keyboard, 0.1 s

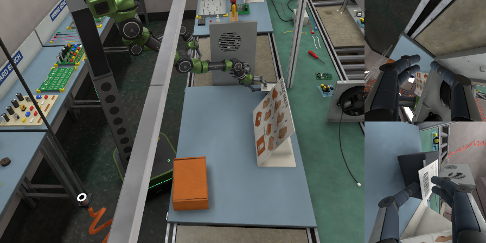R 373 1264 1584, 89 42 -18, 41 -91 -8, 24, tips 0 -21 145, 12 20 147, -12 20 147. L -39 1233 1895, 11 70 -70, 84 31 44, 20, tips 0 19 145, 12 -18 146, -12 -18 146. Base. Camera 1342, -8 69 72, 99 11 0

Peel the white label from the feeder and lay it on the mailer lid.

L> x1
